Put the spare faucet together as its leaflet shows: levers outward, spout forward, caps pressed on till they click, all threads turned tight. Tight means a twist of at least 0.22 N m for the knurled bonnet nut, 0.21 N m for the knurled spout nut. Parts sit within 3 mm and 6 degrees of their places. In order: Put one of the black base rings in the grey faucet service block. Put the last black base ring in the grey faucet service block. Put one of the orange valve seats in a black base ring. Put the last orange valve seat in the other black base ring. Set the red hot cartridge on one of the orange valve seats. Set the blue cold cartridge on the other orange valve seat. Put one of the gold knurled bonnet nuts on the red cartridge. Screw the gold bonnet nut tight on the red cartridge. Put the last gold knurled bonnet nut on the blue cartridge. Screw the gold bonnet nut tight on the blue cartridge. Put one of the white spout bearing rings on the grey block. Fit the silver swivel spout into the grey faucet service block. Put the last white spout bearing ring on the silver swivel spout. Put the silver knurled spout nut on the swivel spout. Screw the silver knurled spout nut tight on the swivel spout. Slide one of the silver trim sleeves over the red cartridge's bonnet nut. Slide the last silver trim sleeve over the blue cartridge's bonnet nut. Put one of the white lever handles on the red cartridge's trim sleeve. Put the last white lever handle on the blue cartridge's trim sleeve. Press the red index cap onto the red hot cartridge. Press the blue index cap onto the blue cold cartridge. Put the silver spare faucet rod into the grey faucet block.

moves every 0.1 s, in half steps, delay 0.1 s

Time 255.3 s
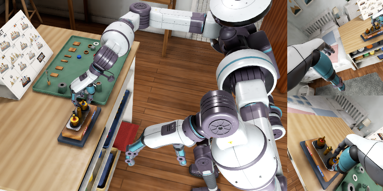C543 R445747492500600500405500469013t516534654i526581655m509555587e506697611 L520677369500600501600500495119t521514652i530370654m506370654e613712363

Rt505497500i497504500
Rt503495500i499506500
Rt499496500i502504500
Rt491499500i509501500
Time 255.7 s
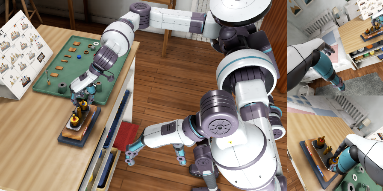C543 R444747493500600500405500469020t521530654i524586655m509555587e506697611 L520677370500600501600500495119t521514652i530370654m506370654e613712363

Rt483505500i516495500
Rt481510500i518491500
Rt487511500i512490500
Rt498511500i503490499
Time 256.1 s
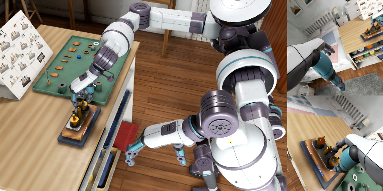C543 R444747492500600500405500469010t501537654i543579655m509555587e506697611 L520677369500600501600500495119t521514652i530370654m506370654e613712363

Rt507512499i495488497
Rt510512499i492488497
Rt510507500i494492498
Rt511506500i495493498
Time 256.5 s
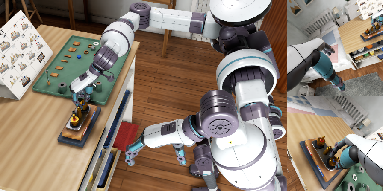C543 R445747492500600500405500469001t503543653i540573654m509555587e506697611 L520677369500600501600500495119t521514652i530370654m506370654e613712363

Rt512505499i494494497
Rt514505499i493495497
Rt515505499i491495497
Rt516506498i491494497
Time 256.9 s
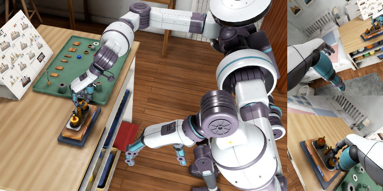C543 R445747492500600500405500468006t506539653i535576654m509555587e506697611 L520677369500600501600500495119t521514652i530370654m506370654e613712363

Rt517507498i491493497
Rt517509498i493492497
Rt515510498i495490497
Rt510509499i497492498
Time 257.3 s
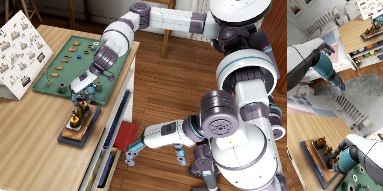C543 R444747492500600500405500468013t513534653i525581655m509555587e506697611 L520677369500600501600500495119t521514652i530370654m506370654e613712363

Rt509502500i498499499
Rt507495500i500505500
Ri500505500
Rt504496500
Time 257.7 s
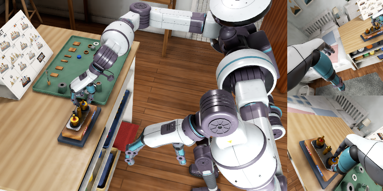C543 R444747493500600500405500469019t521531653i523585654m509555587e506697611 L520677370500600501600500495119t521514652i530370654m506370654e613712363

hold
hold
hold
Rm500500502
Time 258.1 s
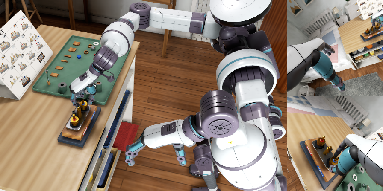C543 R444747493500600500405500469021t522529653i523587654m509555587e506697611 L520677369500600501600500495119t521514652i530370654m506370654e613712363

Ri499501500m500499506
hold
R500502500500496500500i499500500m500500503
R500502500500488500500m500500501
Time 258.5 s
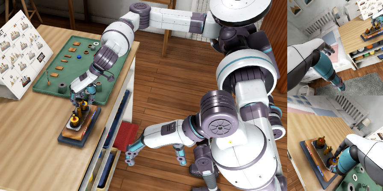C543 R444747492500600500405500468021t522529653i522587654m509554593e506697611 L520677369500600501600500495119t521514652i530370654m506370654e613712363

R500504500500478500500
R500504500500474500500
R500506500498474500500
R498504500498474500500
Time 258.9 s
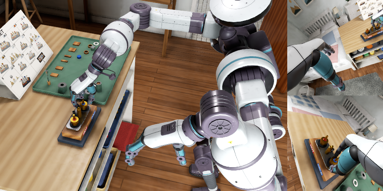C543 R445748492499600500412500452021t522529653i522587655m509554593e506699614 L520677369500600501600500495119t521514652i530370654m506370654e613712363

R498504500500476500500e503502512
R500500500500486500500
hold
hold
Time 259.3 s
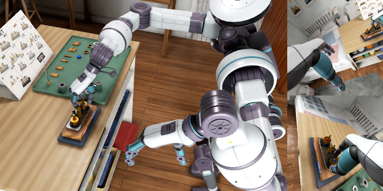C543 R444748492499600500418500442021t522529653i522587655m509554593e507699615 L520677369500600501600500495119t521514652i530370654m506370654e613712363

hold
Rt500502500i500498500
Rt500505500i501496500
hold
Rt500501500i501496500
Rt500501500i499500500
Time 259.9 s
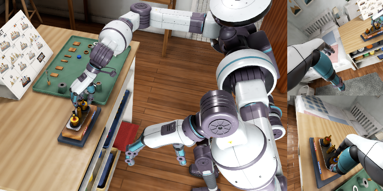C543 R444748492499600500418500442018t522531653i523584655m509554593e507699615 L520677369500600501600500495119t521514652i530370654m506370654e613712363

Rt501511498i501490498m500500498
Rt502522494i503481494m500499496
Rt502528492i504475492
Rm500500496
Ri504476492m500500496
Rm500500496
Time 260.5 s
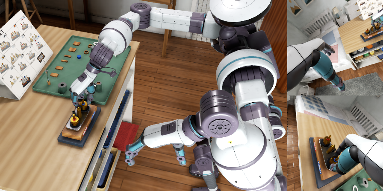C543 R444748492499600500418500442014t522533653i523582654m509554588e507700615 L520677369500600501600500495119t521514652i530370654m506370654e613712363

Rm500500496
Rm500500496
hold
Rm500500496
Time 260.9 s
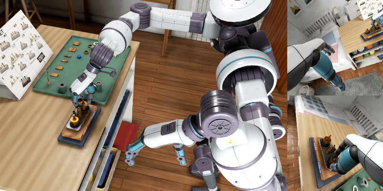C543 R444748492499600500418500443014t522533653i523582654m509554583e507700615 L520677369500600501600500495119t521514652i530370654m506370654e613712363

hold
hold
R500498500498506500500t503527491m500502498
R500498498498512498500
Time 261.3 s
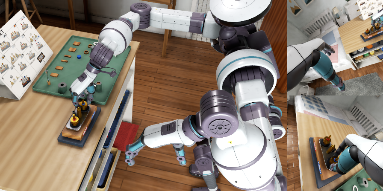C543 R444748492499600500418499443014t522533653i523582654m509554580e507700616 L520677369500600501600500495119t521514652i530370654m506370654e613712363

R500498498500514498500
R500498498502516500500
R500498498500516502500
R500498500500516500500
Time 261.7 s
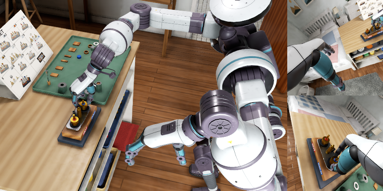C543 R445748492500600500412500452014t519534653i524582654m509556578e506700614 L520677369500600501600500495119t521514652i530370654m506370654e613712363

R500498500500516500500
R498498500502516500500
R498496500502518500500t508527492e497488488
R500496500502518500500
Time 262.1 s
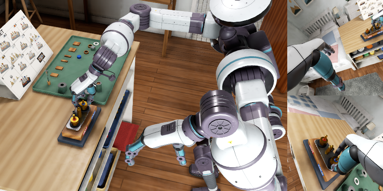C543 R445749492500600499407500463014t517534653i524581654m509556578e506699612 L520677369500600501600500495119t521514652i530370654m506370654e613712363

R500496502500512500500
R498496502500508500500t510527492i502477493
R498496502500508500500
R500496502502506500500
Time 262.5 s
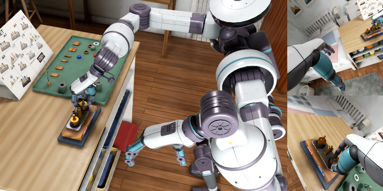C543 R445749492500600499405499470014t518534653i524581654m509556578e505699611 L520677369500600501600500495119t521514652i530370654m506370654e613712363

R500498502502506500500
R498498504500508500500
R498496504500508500500t511527492
R500500500500498500500
